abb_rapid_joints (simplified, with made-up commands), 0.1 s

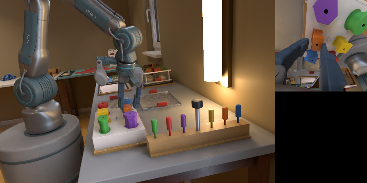R joints 38 14 119 9 63 -122, 345 -202 102, -13 27 -95, -97 17 18, 37. Torso joints 105. Base. Camera 197 -886 336, 28 92 -26, 94 -32 -11
MoveAbsJ [38.0,13.8,119.2,9.0,62.8,-122.1], v10, fine, tool0;
g_MoveTo 37.5;
Set_torso [105.4];
Set_base [0.0,0.0,0.0];

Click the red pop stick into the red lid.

MoveAbsJ [38.0,13.6,119.2,8.9,63.0,-122.2], v10, fine, tool0;
g_MoveTo 42.6;
